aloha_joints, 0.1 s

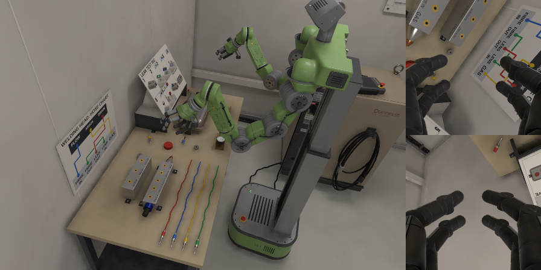R joints 22 -16 84 69 140 119 56, 563 -398 318, 59 -25 -77, 46 89 7, 22, tips 18 -19 147, 18 19 146, -18 19 146, -18 -19 147. L joints 22 18 26 111 116 153 -42, 562 392 318, 60 25 -76, 51 62 60, 64, tips 18 40 147, 18 -40 147, -18 -39 146, -18 39 146. Torso joints 740. Base. Camera 152 1278 1136, 21 -72 -66, -94 -33 7
[0.391, 0.312, 0.447, 1.945, 2.025, 2.664, -0.724, 0.51, 0.018, 0.040, 0.147, 0.018, -0.040, 0.147, -0.018, -0.039, 0.146, -0.018, 0.039, 0.146, 0.391, -0.282, 1.466, 1.204, 2.436, 2.077, 0.975, 0.17, 0.018, -0.019, 0.147, 0.018, 0.019, 0.146, -0.018, 0.019, 0.146, -0.018, -0.019, 0.147, 0.740, 0.000, 0.000, 0.000]

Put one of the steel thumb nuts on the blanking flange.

[0.393, 0.312, 0.447, 1.945, 2.027, 2.665, -0.725, 0.51, 0.018, 0.040, 0.147, 0.018, -0.040, 0.147, -0.018, -0.039, 0.146, -0.018, 0.040, 0.146, 0.390, -0.284, 1.467, 1.206, 2.434, 2.078, 0.975, 0.17, 0.018, -0.019, 0.147, 0.018, 0.019, 0.147, -0.018, 0.019, 0.147, -0.018, -0.019, 0.147, 0.740, 0.007, 0.050, 0.012]
